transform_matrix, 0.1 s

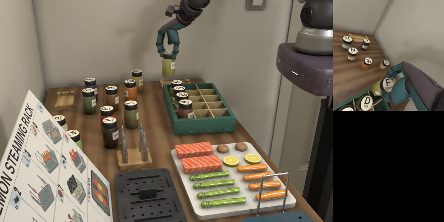R 477 -232 1047, 0 0 -100, 63 -77 0, 34, tips 15 20 124, 24 69 126, 6 69 125, -10 42 56, -22 42 51. Base. Camera 632 997 1408, -11 -90 -43, -99 12 1
matrix: 0.775 0.632 0.003 0.477 0.632 -0.775 0.000 -0.232 0.003 0.002 -1.000 1.047; gripper: 0.034; thumb: 0.015 0.020 0.124; index: 0.024 0.069 0.126; middle: 0.006 0.069 0.125; ring: -0.010 0.042 0.056; little: -0.022 0.042 0.051
base: 0.000 0.000 0.000

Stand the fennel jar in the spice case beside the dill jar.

matrix: 0.785 0.620 -0.002 0.451 0.620 -0.785 0.001 -0.246 -0.001 -0.002 -1.000 1.051; gripper: 0.019; thumb: 0.016 0.037 0.120; index: 0.023 0.061 0.124; middle: 0.006 0.060 0.123; ring: -0.010 0.042 0.057
